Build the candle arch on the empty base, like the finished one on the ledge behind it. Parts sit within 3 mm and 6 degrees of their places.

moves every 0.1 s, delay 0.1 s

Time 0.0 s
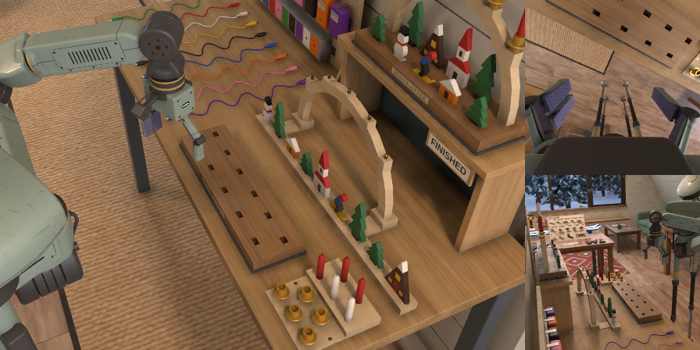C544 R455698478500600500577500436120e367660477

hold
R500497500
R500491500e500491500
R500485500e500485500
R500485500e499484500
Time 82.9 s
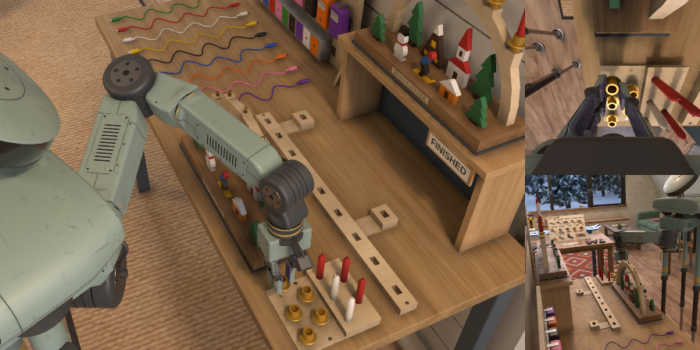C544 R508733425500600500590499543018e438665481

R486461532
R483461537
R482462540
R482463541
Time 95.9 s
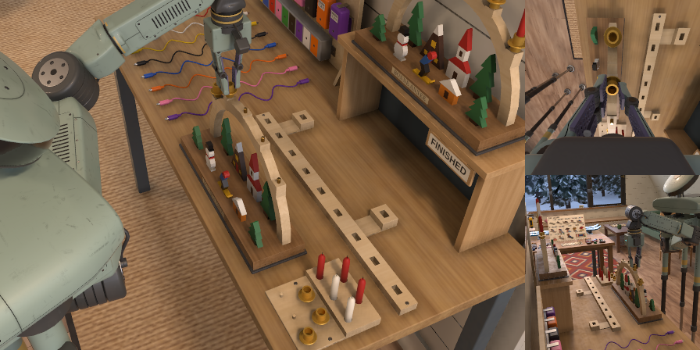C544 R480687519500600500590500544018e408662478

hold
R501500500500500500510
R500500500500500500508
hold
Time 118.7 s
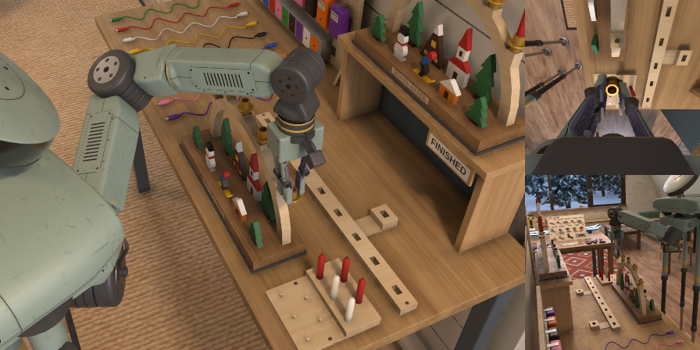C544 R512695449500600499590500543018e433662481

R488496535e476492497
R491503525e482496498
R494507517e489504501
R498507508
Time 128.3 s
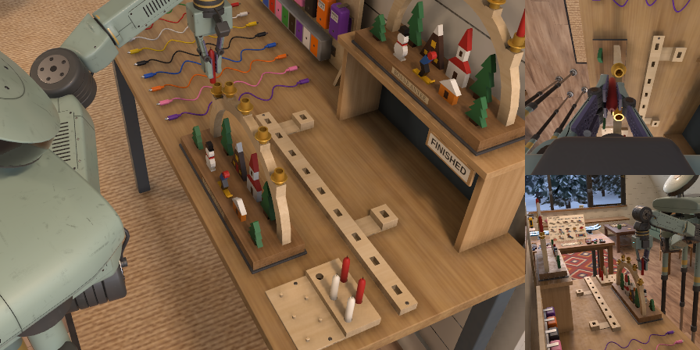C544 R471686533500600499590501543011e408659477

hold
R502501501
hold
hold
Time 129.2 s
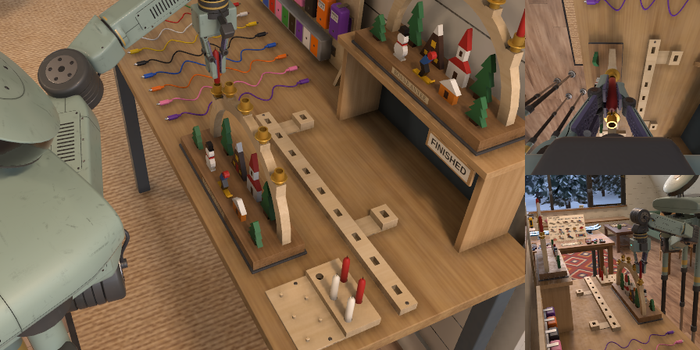C544 R472688535500600500590500543011e411660478

R500505500
R500505500
R500505500
R500506500
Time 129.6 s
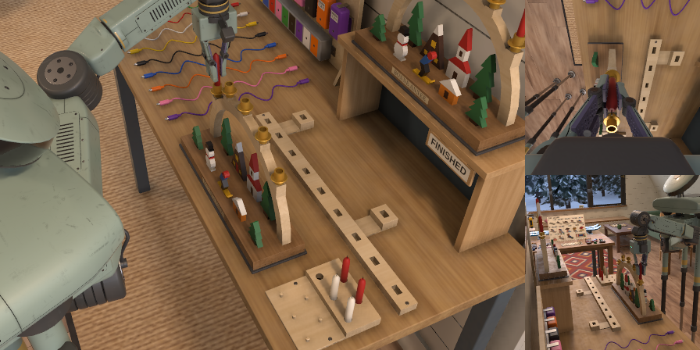C544 R473691535500600500590500543011e410661479

R500506500
R500505500
R500505500
hold
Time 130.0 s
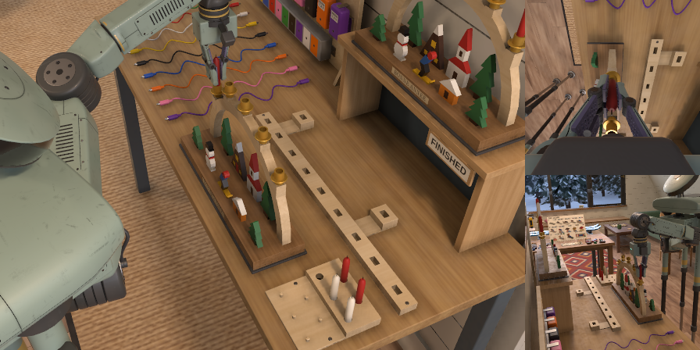C544 R473693535500600500590500543011e409663479

hold
hold
R500500500500500500510
R500500500500500500507
hold
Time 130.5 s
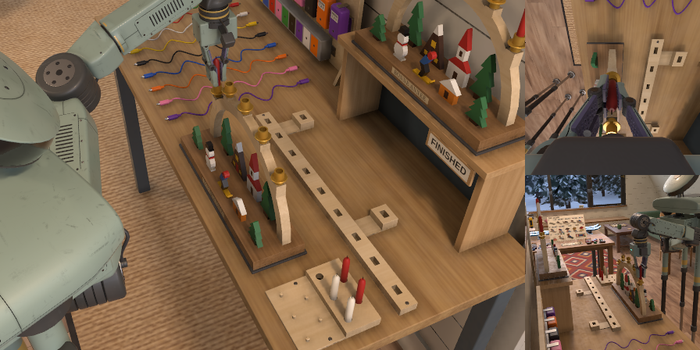C544 R473694535500600500590500543012e409663479

hold
R501498499500500500510
R503489494
R506478486
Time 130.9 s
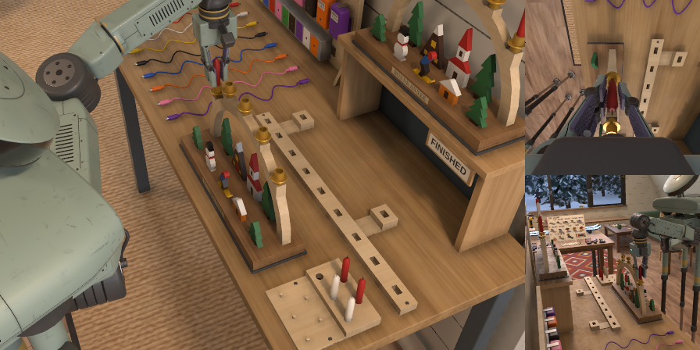C544 R473693535500600500590500543019e409663479

R506470476
R504469468
R506473461
R511477455
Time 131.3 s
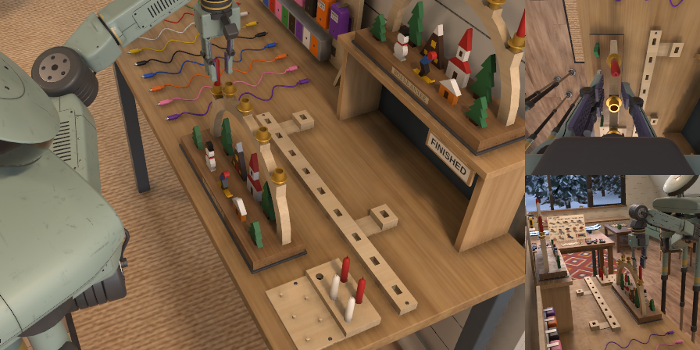C544 R475683526500600500590500543028e408657476

R517484451
R521490448
R524496447
R526500448
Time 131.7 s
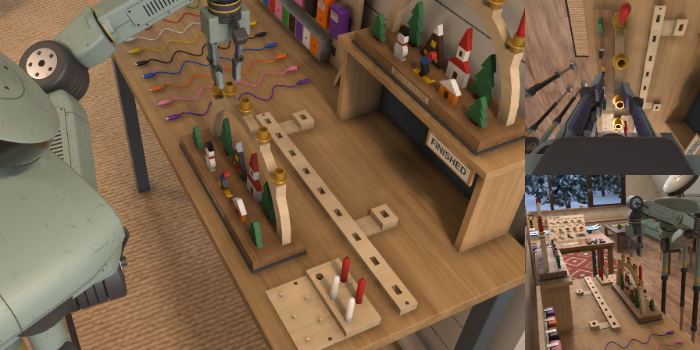C544 R481676507500600501590500543028e406652473

R528504447
R528507449
R530511449e515492499
R530515451e518495501
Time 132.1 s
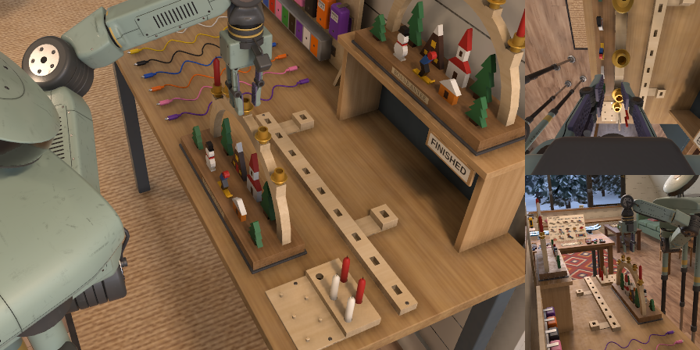C544 R492677486500600501590500543028e409649472

R529520453e523508509
R529523454e527512511
R529527455
R529529456e531511508
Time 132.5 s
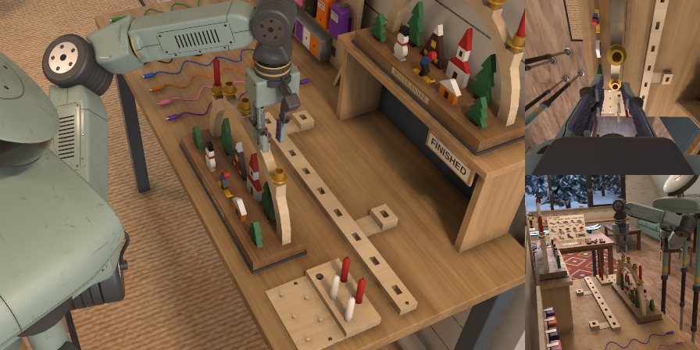C544 R504684466500600501590500543028e418650475

R528530458e535517510
R528532459e536515507
R527533460
R526534460e538514502
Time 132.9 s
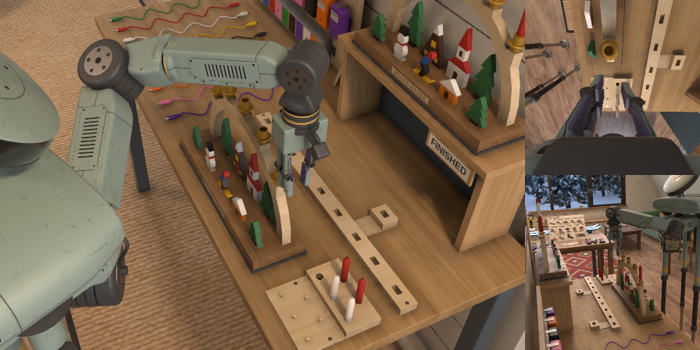C544 R515696449499600500590500543028e432655478

R525533462e539522504
R526534463e541520500
R523531467e535512496
R520527471
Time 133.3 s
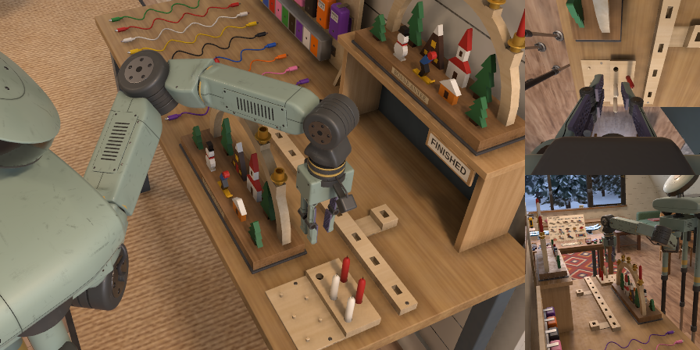C544 R526710433499600500590501543028e449661478

R516522477
R513518482
R507510489
hold
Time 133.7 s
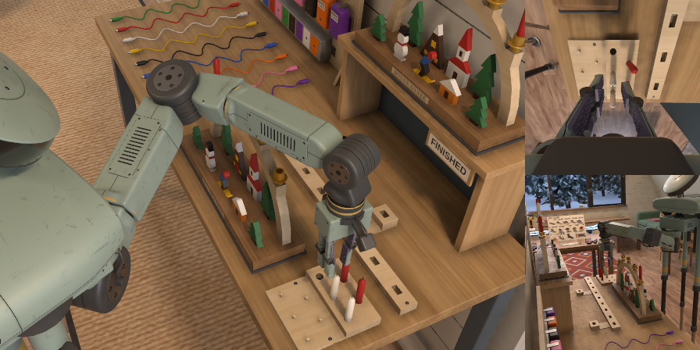C544 R533720423499600500590501543028e460664475

hold
hold
R500512501
R501524501500500500491
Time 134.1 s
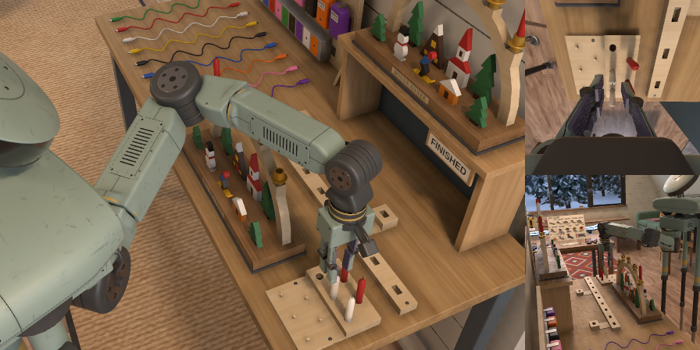C544 R534721422500600500590500543028e461664475

R500536501
R500539500
R500533500
R500521500500500499480
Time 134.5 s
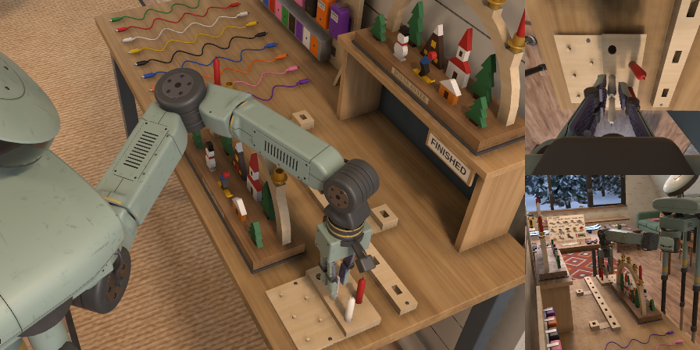C544 R534734422500600500590500543019e462670477

R500509500
hold
R500501500
hold
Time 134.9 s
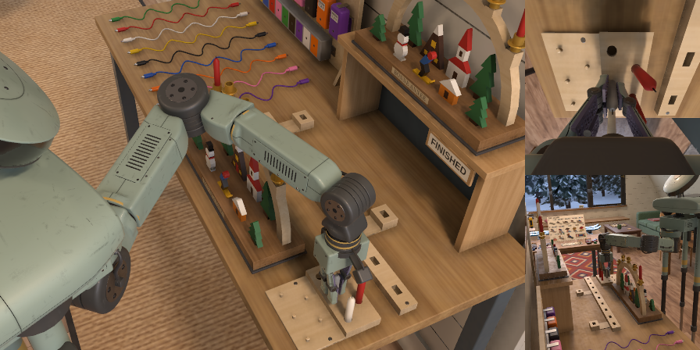C544 R534739422500600500590500543012e462672477

hold
hold
R500495500
R500488500
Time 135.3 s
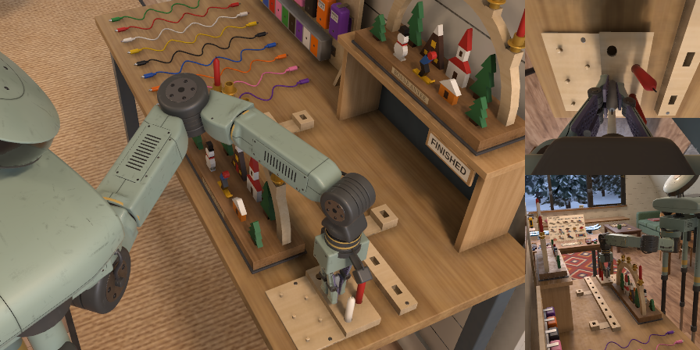C544 R534739422500600500590500543011e462672477

R500479500
R499473502
R493464511
R487458521
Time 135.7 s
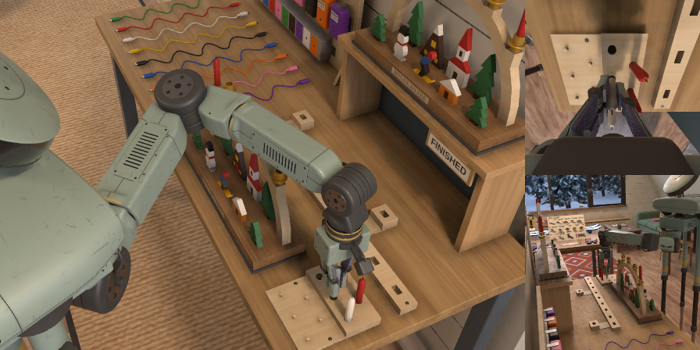C544 R534732422501600500590499543011e461669477

R483455528
R481455532500500501500
R480457534
R479458536
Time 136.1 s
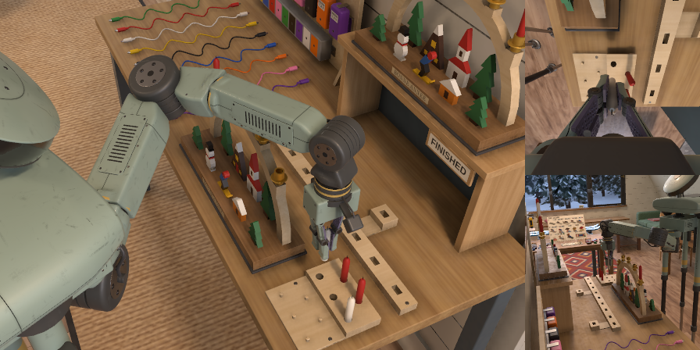C544 R528714432501600500590499543011e450663478

R479459538
R480461537
R480461539
R479462539
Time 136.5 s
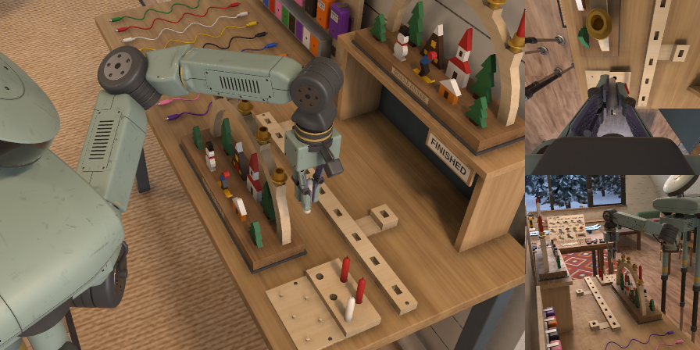C544 R519697447501600500590500543011e437659479

R478463540
R478465541
R477467543
R476471545
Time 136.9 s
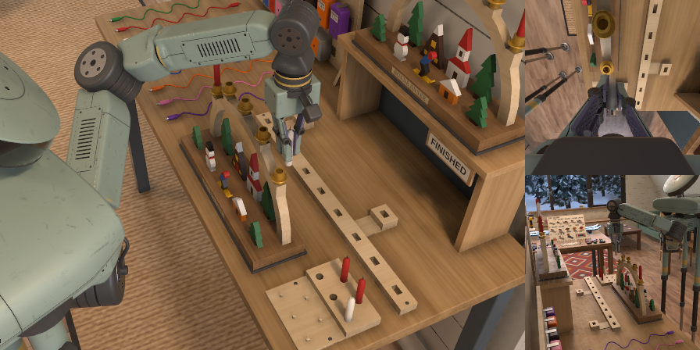C544 R510682464501600500590500543011e428656478

R475476548e481491494
R475482549e479486491
R474487550e480486491
R473492552e482491493
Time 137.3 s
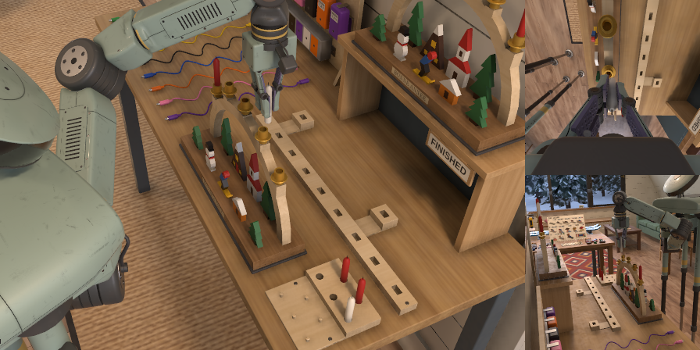C544 R500671482500600499590500543011e420652476

R473499552e486497496
R474505551e489502499
R473511551e490507502
R476515546
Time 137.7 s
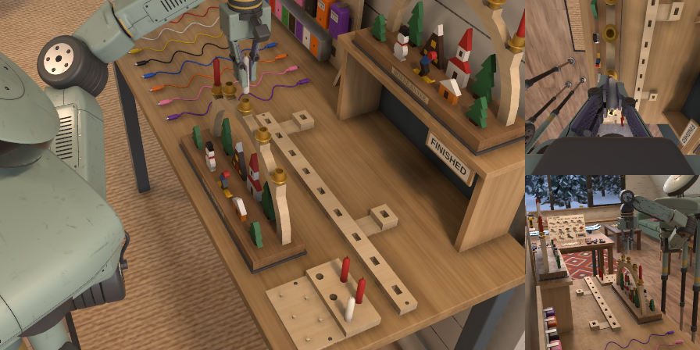C544 R489670503500600499590500543011e414651474

R483515534
R490511521
R496506509
hold
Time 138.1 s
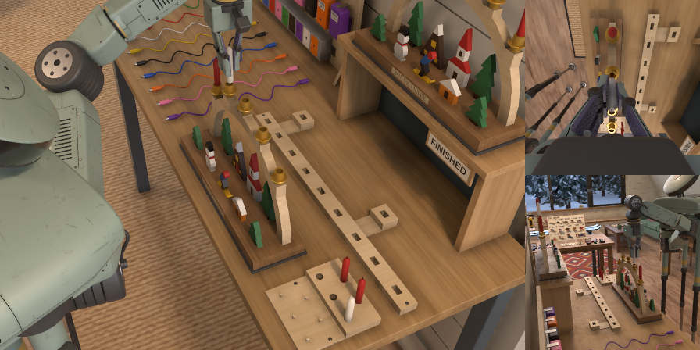C544 R481675518500600500590500543011e412654476

hold
hold
hold
R501502499
R501504499
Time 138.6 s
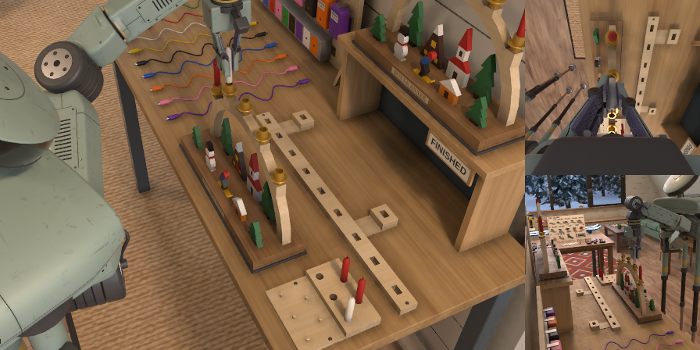C544 R480676519500600500590500543011e412655476

R500506500
R500506500
R500507500
R500506500
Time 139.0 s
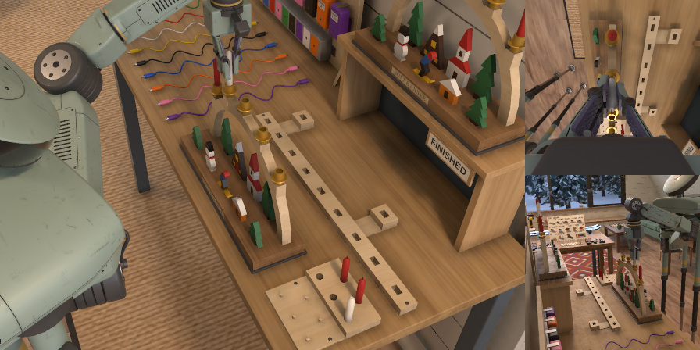C544 R481678518500600500590500543011e411656476

R499506500
R500506500
R500505500
hold
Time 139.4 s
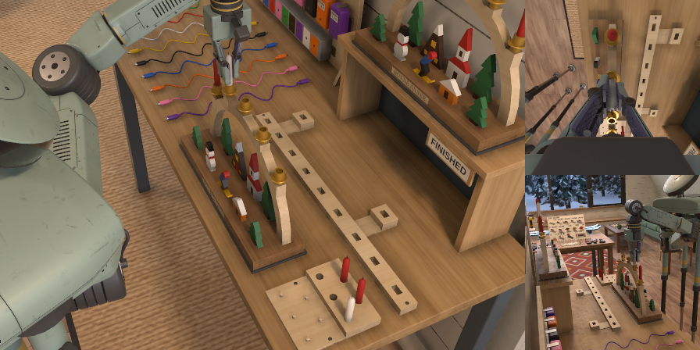C544 R481680518500600500590500543011e410657477

hold
R500500500500500500510
R500500500500500500508
hold
